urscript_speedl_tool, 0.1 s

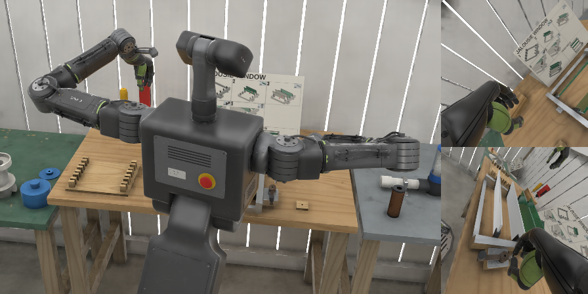R 217 1047 1509, 1 99 16, -81 -8 59, 0, tips 17 35 106, 19 54 108, 6 43 71, -10 41 62, -21 39 57. L -241 833 1763, -1 100 0, -37 0 -93, 26, tips 15 -26 125, 21 -67 125, 4 -67 125, -13 -68 122, -28 -70 109. Base. Camera 1134, 2 52 85, 100 -3 0

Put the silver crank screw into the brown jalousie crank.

speedl(in_tool([0.011, 0.016, 0.025, -0.03, -0.11, -0.01]), a=5) # right
rq_move(255) # right
set_thumb([0.000, 0.000, 0.000]) # right
set_index([0.000, 0.000, 0.000]) # right
set_middle([0.000, 0.000, 0.000]) # right
set_ring([0.000, 0.000, 0.000]) # right
set_little([0.000, 0.000, 0.000]) # right
speedl(in_tool([0.000, 0.000, 0.000, 0.00, 0.00, 0.00]), a=5) # left
rq_move(186) # left
set_thumb([0.000, 0.000, 0.000]) # left
set_index([0.000, 0.000, 0.000]) # left
set_middle([0.000, 0.000, 0.000]) # left
set_ring([0.000, 0.000, 0.000]) # left
set_little([0.000, 0.000, 0.000]) # left
set_base([0.000, 0.000, 0.00])
